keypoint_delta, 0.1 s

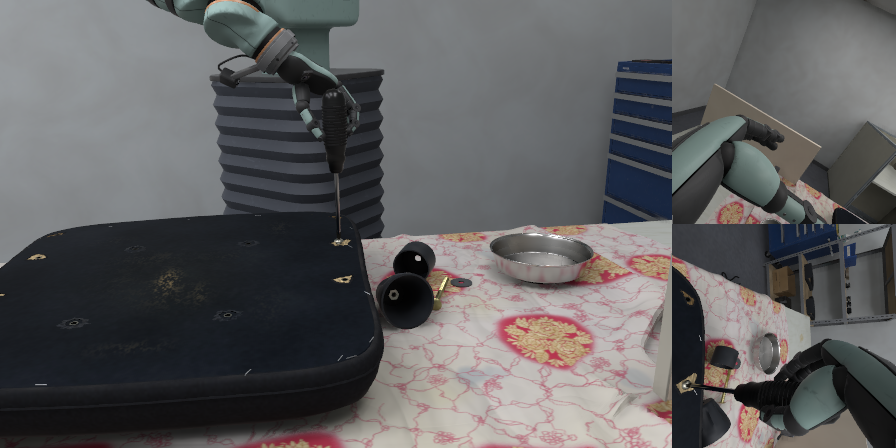R -9 119 818, 27 86 -43, 84 1 55, 26, tips 13 20 104, 17 58 105, 3 59 105. L 415 -222 1153, -70 30 -65, -69 -2 72, 81, tips 13 10 103, 18 -89 104, 3 -89 105. Camera 354, -1 29 96, 100 4 0

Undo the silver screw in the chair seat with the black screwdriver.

R485501485548501527510502526t503525491i499484495m501492498 L501500500
